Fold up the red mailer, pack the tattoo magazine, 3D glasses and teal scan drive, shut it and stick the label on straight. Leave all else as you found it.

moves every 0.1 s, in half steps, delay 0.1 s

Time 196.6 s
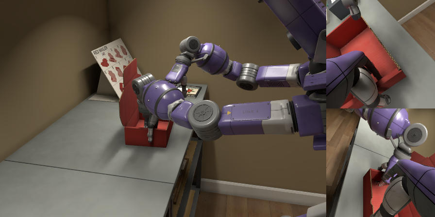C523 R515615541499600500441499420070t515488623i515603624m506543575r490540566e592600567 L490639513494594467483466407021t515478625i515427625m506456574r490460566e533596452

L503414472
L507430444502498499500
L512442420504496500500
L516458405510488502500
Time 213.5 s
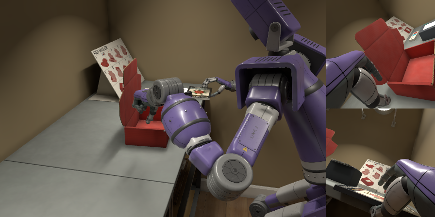C523 R562649664417552480445417512049t515517624i521582626m504580626r488579621e636629607 L486613493480593532550537422021t515478625i515427625m506456574r490460566e542616406

R486498502t500497500i500492500r500495500
R494488501m500495500r500495500
R500480500i500494500m500495500r500495500
R503476501t500503500i500498500m500499500r500495500
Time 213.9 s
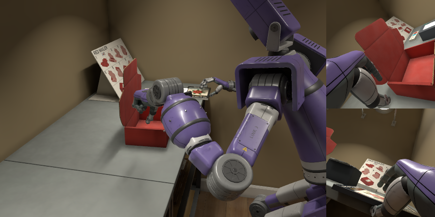C523 R559648664417552480445417512043t515515624i521574626m504573625r488573621e636629608 L486613493480593532550537422021t515478625i515427625m506456574r490460566e542616406

R502474499t501512499i500495499m500499499
R500474500t502522496i500490497m500497498
R498476501m500496499
R496474502t502520494i500491498m500495499
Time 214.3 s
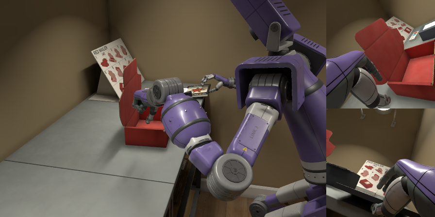C523 R559643664417552480445417512023t516529623i521565624m504570624r488569621e638629608 L486613493480593532550537422021t515478625i515427625m506456574r490460566e542616406

R496476502t500508498i500497500m500498500
R496478502t500508497i500497499m500498499
R494480501i499496498
R492478502t501514495i499489497m500491499r500498500e503490507
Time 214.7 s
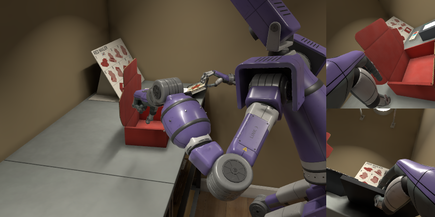C523 R558638665417552480445417512010t516539620i521561623m504566623r488569621e639628608 L486613493480593532550537422021t515478625i515427625m506456574r490460566e542616406

R494484501t502512496r500492500e503492507
R498492501t502513496i500488497m500493499r499491500
Rt502515495i500486496m500494499r500492500
Rt502516494r500495500
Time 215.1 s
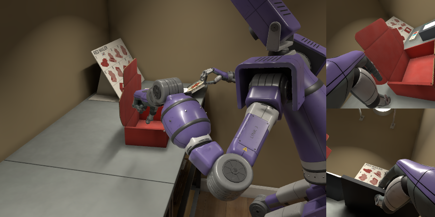C523 R557636665417552480445417512005t516540620i520560624m504561623r488562622e639627609 L486613493480593532550537422021t515478625i515427625m506456574r490460566e542616406

Rt502518493i500485495m501493499r500496499
Rt502519492i500484495m501493498r500496498
Rt502520491i499484494r500496498
Rt502522491m500493498
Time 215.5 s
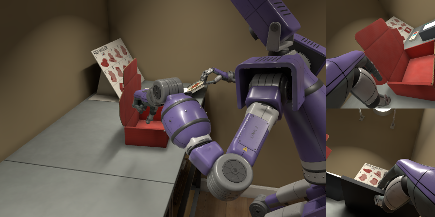C523 R557635665417552480445417512005t517539622i522558625m504559625r487559622e639627609 L486613493480593532550537422021t515478625i515427625m506456574r490460566e542616406

Rt502522490r501498499
hold
hold
R500454500
R500408500m500493497r500499500
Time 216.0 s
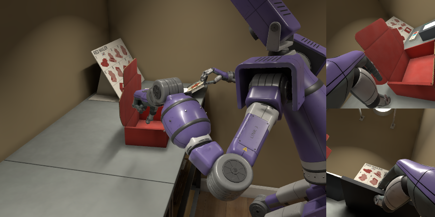C523 R557635665417552480445417512004t516539622i520558625m504558625r488559621e640627609 L486613493480593532550537422021t515478625i515427625m506456574r490460566e542616406

R497390497
R484396490498498501500t501519492i500481492r500498499e515468519
R456416476498496501500e497476517
R429444460500494500500e476488511
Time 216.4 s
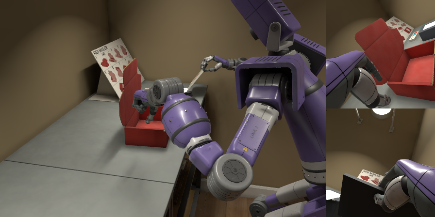C523 R555612664418553479444418511003t518541621i520560625m504558625r488558621e643621612 L486613493480593532550537422021t515478625i515427625m506456574r490460566e542616406

R411460449500492500500e460496509
R408468448500492500500e453496508
R410474447499492498500
R413474443499494498500t499519491m501493496r500500501
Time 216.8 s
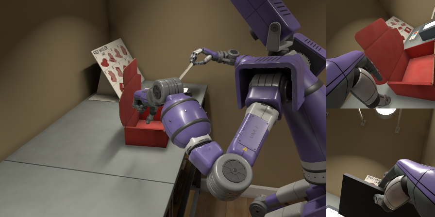C523 R536605653420554474443419508003t518541622i521560625m504558625r488557620e634619614 L486613493480593531550537422021t515478625i515427625m506456574r490460566e542616406

R422480430500494500500
R435484415500496500500
R454490404r500498499
R469494398500500500500e523506496
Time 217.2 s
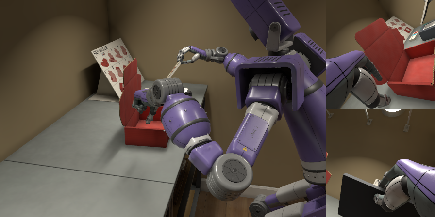C523 R521601637422555470441420506003t518541621i521560625m504558625r488558622e629621613 L485613493480593531550537422021t515478625i515427625m506456574r490460566e542616406

R476498394499500498500
R474498391
R474500391
R474498395501500497500
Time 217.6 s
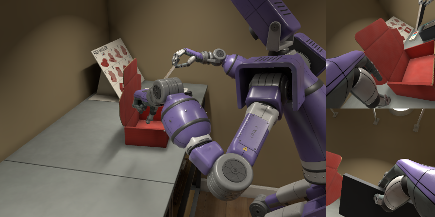C523 R515601614423556471440420507003t518541621i521560625m504558625r488557621e634620614 L486613493480593532550537422021t515478625i515427625m506456574r490460566e542616406

R474498391i499480491r500499500
R475496393500498500500
R474496391
R474496395499500498500
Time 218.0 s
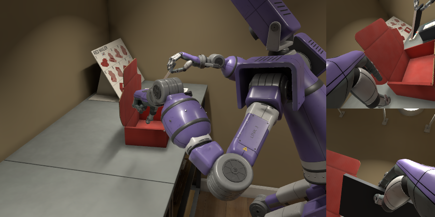C523 R510601594424557471439421506003t518541621i520560625m504558625r488557621e630619614 L486613493480593532550537422021t515478625i515427625m506456574r490460566e542616406

R472496396
R472496396t498518492
R473498393499500498500
R475496393
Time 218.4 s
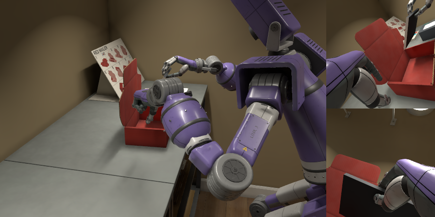C523 R504600571424558470438422506003t518541621i520560625m504558625r488557621e615633602 L486613493480593531550537422021t515478625i515427625m506456574r490460566e542616406

R475498393
R473504398501500497500
R470528419500500496500
R469554446500500496500i500479491m500492496r500500501e485520458
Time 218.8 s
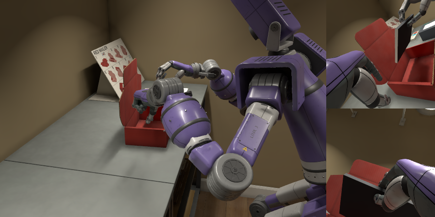C523 R499600548425560470436423507003t517541621i520560625m504558625r488557621e600640586 L486613493480593531550537422021t515478625i515427625m506456574r490460566e542616406

R470574474499500494500e506518480
R473578495e516514491
R480572505498500496500i498481492r500497499e521512493
R486562504500500496500e516510493
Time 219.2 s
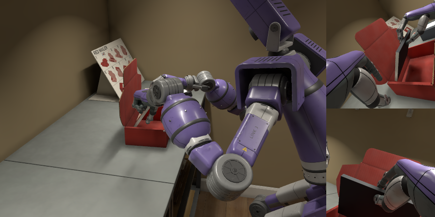C523 R492617541428563470433426507004t517539622i522558625m504558625r488558623e601645580 L485613493480593532550537422021t515478625i515427625m506456574r490460566e542616406

R492548502
R494542501499500498500
R498524501
hold
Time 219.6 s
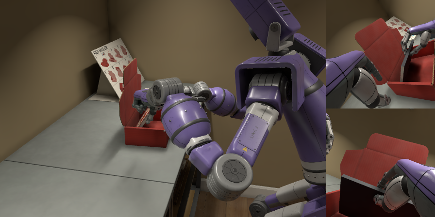C523 R490626542429564470431428507004t517539622i522558625m504558625r487557622e603646579 L486613493480593532550537422021t515478625i515427625m506456574r490460566e542616406

hold
hold
R494498501500500496500t499511496i499491496m500496498r500499500
R487496501500500491500t500501500i500500501m500499500r500499500
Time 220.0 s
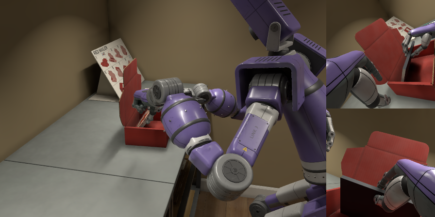C523 R490627542430565470430429507004t517539622i522558625m504558625r487557622e603646579 L486613493480593532550537422021t515478625i515427625m506456574r490460566e542616406

R487496501499500487500t500499500i500501500m500501500r500501500
R489502501501502484500
R495510498504504474500i500500499r500502500e471480509
R498518496504506465500r500501500e462466522
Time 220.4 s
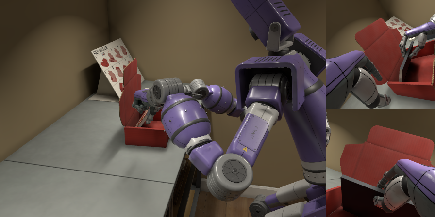C523 R488628542439574471422438508008t517536623i522560625m504559625r487559622e597643580 L486613493480593532550537422021t515478625i515427625m506456574r490460566e542616406

R501524497507506462500t499495500i500507500m500507500r500507500e461464520
R502530499509506461500i500504500m500506500e461470507
R503534497509506463500t498488501i499508500m500510500r500510499e463476495
R506536495510506465500i499503500m500503500r500504499e465480492
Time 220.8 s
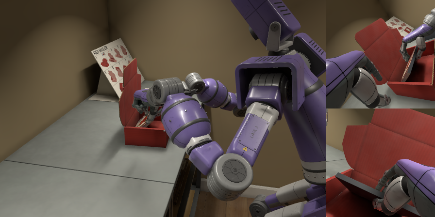C523 R489635541461589478408462509022t516529623i522565625m504566625r487566622e589636582 L486613493480593532550537422021t515478625i515427625m506456574r490460566e542616406

R509538496510506469500t499486501i499507500m500506500r500507500e472484491
R507536497510504473500t499491501i500504500m500503500r500503500
R501526497506502484500t500489500i500508500m500507500r500508500
R497518499t500496500i500505500r500505500
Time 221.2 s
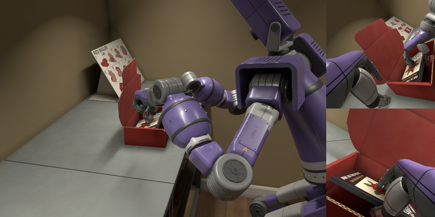C523 R491641541477596485403478510048t514511624i521573625m504574625r487573622e585634580 L486613493480593532550537422021t515478625i515427625m506456574r490460566e542616406

R496512500t500494499i500509500m501510500r500509500
R497504499t500489499i500512500m501514500r500512500
Rt501484498i500515500m500515500r500515500
R500500500t501481498i500516500m500514500r500515500
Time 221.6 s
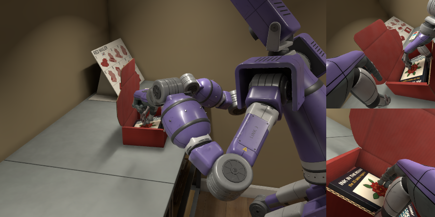C523 R491644541478596485403479510075t515498623i521587626m504590625r487588622e585634580 L486613493480593532550537422021t515478625i515427625m506456574r490460566e542616406

Rt501480496i500515500m500514501r500517500
Rt502485495i500509500m500511500
Rt501492497i500505499m500506500
Rt500501500
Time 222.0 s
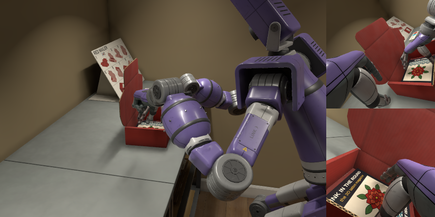C523 R491643541477596485403479510096t516479619i521602625m504604625r487604622e585634580 L486613493480593532550537422021t515478625i515427625m506456574r490460566e542616406

Rt500505502
R503500501t499507503
Rt499507503
hold
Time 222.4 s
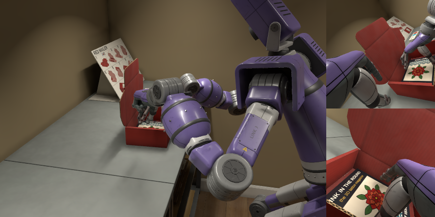C523 R491643541477596485403479510096t515486622i521601626m504604625r487605622e585634580 L486613493480593532550537422021t515478625i515427625m506456574r490460566e542616406

Rt500504501
hold
R497488499t500503501i500501500m500497500r500498500
R496468500
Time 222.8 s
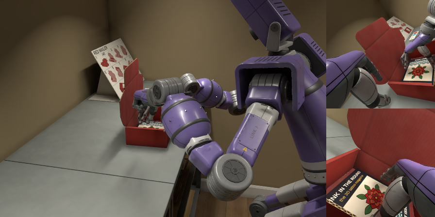C523 R491642541477596485403479510096t515490623i521601626m504604625r487604622e585634580 L486613493480593532550537422021t515478625i515427625m506456574r490460566e542616406

R496454500t500504501i500499500m500496500r500496500
R500452500501500497500t500508502i499500500m499500500
R504452498504500498500t500502500i500500499m500498500r500499500
R510452498505500498500t500501500i500498500m500499500r500497500
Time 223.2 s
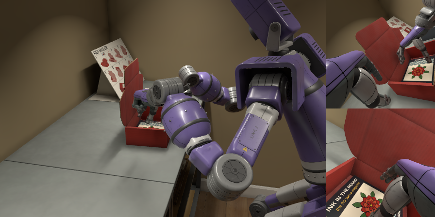C523 R491633541478597486403480510089t515496625i521601626m504601625r487600622e580629580 L486613493480593532550537422021t515478625i515427625m506456574r490460566e542616406

R514454498507502497500t500507501i500496501m500497500r500496500
R516454501506502495500t500500499i500499500r500499500e480466514
R518458511506502495500t500502499i500497499m500495500r500496500e484454533
R523462531506504495500t500500499i500498499m500495500e495446553
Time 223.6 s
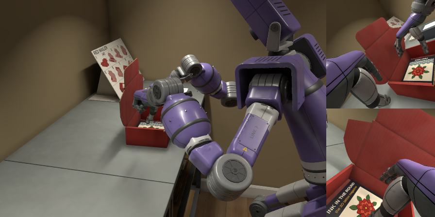C523 R494623542481598491402482510084t515498625i521597626m504597625r487597622e576622583 L486613493480593532550537422021t515478625i515427625m506456574r490460566e542616406

R526472556504508494500t500503500i500497500m500495500r500496500e512454560
R527486584502510495500t500505501i500497501m500499500r500498500e531474558
R529498597502512495500t500513501i500493501m500498500
R529502603502512495500t499500500i500501500m500499500
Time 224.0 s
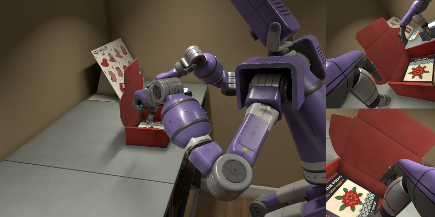C523 R500619558484599495403485517072t516505625i521592626m504593625r487593622e582616596 L486613493480593532550537422021t515478625i515427625m506456574r490460566e542616406

R529504601500510496500t500504500i500498500m500497500
R528504606500512496500t500494499i500501499m500499500
R527504602500512496500t500496499i500503499r500499500
R527504602499512494500i500501500
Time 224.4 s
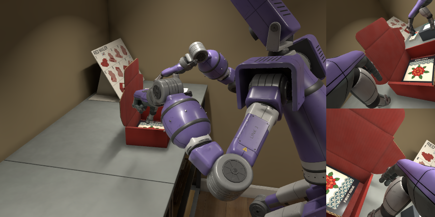C523 R506620580487599496404488525074t515503625i521592625m504591625r487593622e593616605 L486613493480593532550537422021t515478625i515427625m506456574r490460566e542616406

R527504602502512495500t500499500i500499500
R527504602502512495500e548484533
R528504604500512496500
R528504604500512496500
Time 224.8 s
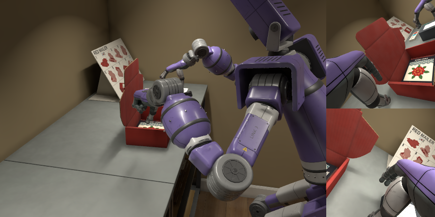C523 R512621602490599497406492533074t515502625i521591625m504591625r487592622e603613611 L486613493480593532550538422021t515478625i515427625m506456574r490460566e542616406

R528504604502512495500
R529504601502512495500
R529504601500512496500
R529504601500510496500
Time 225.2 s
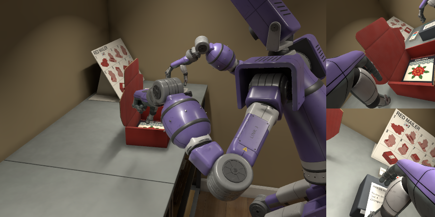C523 R518622621493600498409495540074t515502625i521591625m504591625r487592622e608611615 L486613493480593532550537422021t515478625i515427625m506456574r490460566e542616406

R528502606503512497500t500502500i500499500m500499500r500499500
R528502604503512497500t500507500i500496500m500498500
R527504602502512495500t500501500i500499500m500499500
R527504602500512496500i500501500
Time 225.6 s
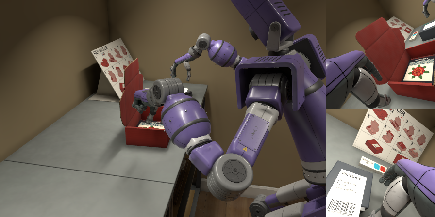C523 R525623647497600499413498549068t515506625i521589625m504590625r487592622e613607618 L486613493480593532550537422021t515478625i515427625m506456574r490460566e542616406

R529504601501512497500t500497500m500501500
R529504603503512497500
R521504580503510497500
R509502538
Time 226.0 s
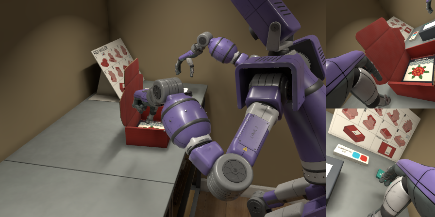C523 R531624667500600499417500556072t515503625i521591625m504591625r487592622e611601619 L486613493480593532550537422021t515478625i515427625m506456574r490460566e542616406

hold
R499500498502500499500
hold
B500498503
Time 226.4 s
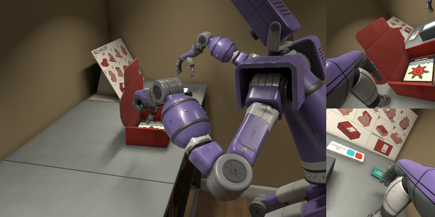C523 R531624668500600500417500556072t515503625i521591625m504591625r487592622e610601619 L486613493480593532550537422021t515478625i515427625m506456574r490460566e542616406

B503493513
B507486528
B511478541
B514473551
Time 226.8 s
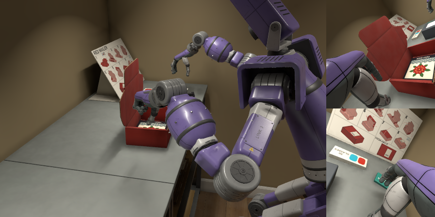C523 R519624667500600500413500550072t515503625i521591625m504591625r487592622e602601624 L487613489478593530555538426021t515478625i515427625m506456574r490460566e549616407

B516470558
B517469560
B516469558
B514472553
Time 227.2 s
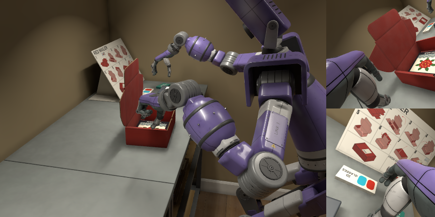C523 R491624661500600500406500534072t515503625i521591625m504591625r487592622e580601633 L490613480473593526567538436021t515478625i515427625m506456574r490460566e566616410

B511478542
B508484531
B504492516
hold
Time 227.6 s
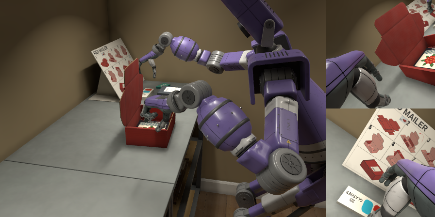C523 R476624656500600500403500525072t515503625i521591625m504591625r487592622e568601636 L493613476470593523573537443021t515478625i515427625m506456574r490460566e576616413

hold
hold
hold
hold
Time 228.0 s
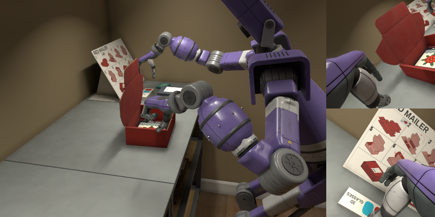C523 R477624656500600500403500525072t515503625i521591625m504591625r487592622e568601636 L493613476471593523573537443021t515478625i515427625m506456574r490460566e575616413

hold
R500504500
R498530501
R494552501
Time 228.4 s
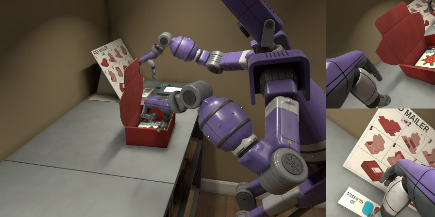C523 R477626656500600500403500525072t515503625i521591625m504591625r487592622e569602636 L493613476470593523573537443021t515478625i515427625m506456574r490460566e575616413

R496540500
hold
hold
hold
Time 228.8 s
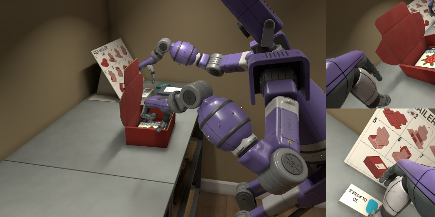C523 R476631656500600500403500525072t515503625i521591625m504591625r487592622e569604635 L493613476470593523573537443021t515478625i515427625m506456574r490460566e575616413

R498546501
R498588501
R500592500
R500566500
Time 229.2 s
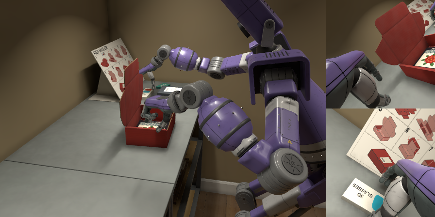C523 R476643656500600500403500525072t515503625i521591625m504591625r487592622e570608635 L493613476471593523573537443021t515478625i515427625m506456574r490460566e575616413

R500534500
hold
R500500500
Rt500502500i500498500m500497500r500498500
Rt500504500i500495500m500495500r500496500
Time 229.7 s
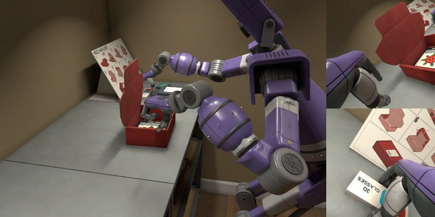C523 R476649656500600500403500525072t515503625i521591625m504591625r487592622e571612633 L493613476470593523573537443021t515478625i515427625m506456574r490460566e575616413

Rm500495500r500496500
Rt500504500i500495500m500495500r500496500
Rt500504500i500495500m500495500r500495500
Rt500504500i500495500m500495500
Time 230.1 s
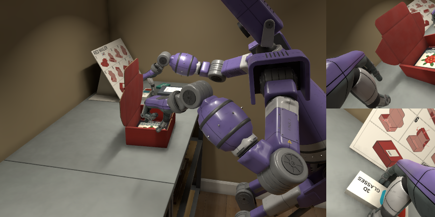C523 R476649656500600500403500525061t515508625i521584625m504584625r487586622e571612633 L493613476471593523573537443021t515478625i515427625m506456574r490460566e575616413

Rt500504500i500495500m500495500r500495500
Rt500504500i500495500m500495500r500495500
Rt500504500i500495500m500495500r500495500
Rt500504500i500495500m500495500r500495500
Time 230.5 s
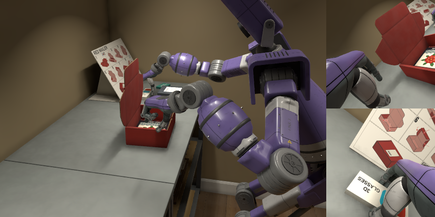C523 R476649656500600500403500525051t515512625i521578625m504578626r487580622e571612633 L493613476471593523573537443021t515478625i515427625m506456574r490460566e575616413

Rt500501500i500499500m500499500r500493500
Rt500509499i500496499m500498499
Rt501518497i500492498m500496498r500498499
Rt501524496i500489498m500495498r500497499
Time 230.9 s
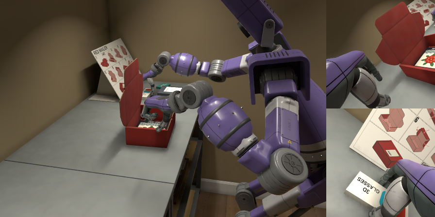C523 R476649656500600500403500525048t516513625i521576625m504576625r487575622e571612633 L493613476471593523573537443021t515478625i515427625m506456574r490460566e575616413

Rt500522496
Rt500523496i500487498m500493499
Rt500522496
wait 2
R504466500
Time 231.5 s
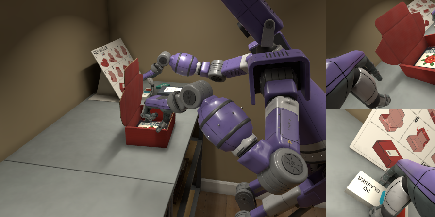C523 R476649656500600500403500525046t516515624i521576625m504576625r487575622e571612633 L493613476471593523573537443021t515478625i515427625m506456574r490460566e575616413

R508430498
R513406490
R519406474
R528426445500498500500
